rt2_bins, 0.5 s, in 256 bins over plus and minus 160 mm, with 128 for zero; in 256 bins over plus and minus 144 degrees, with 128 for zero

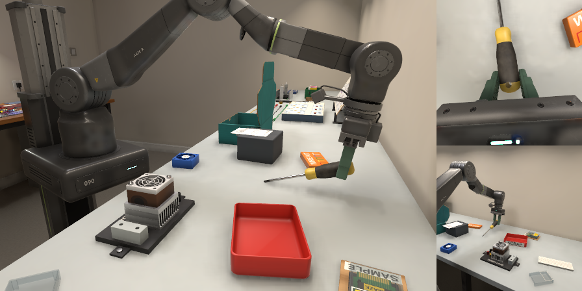R 706 228 860, -13 -3 -99, -19 98 0, 33. Camera 853 -383 1089, -60 75 -29, 78 62 -1

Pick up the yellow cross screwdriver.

0 117 126 152 127 133 128 181
